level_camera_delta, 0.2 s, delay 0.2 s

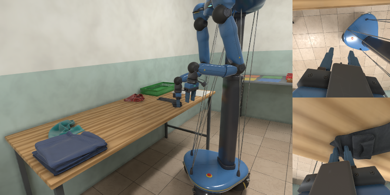R 262 491 1518, 0 100 2, 9 -2 100, 19. L 285 344 1176, -7 99 11, 81 -1 59, 45. Base. Camera 505, -1 26 97, 100 5 0

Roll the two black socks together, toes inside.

R501502504501500500491 L499500500 B500500500
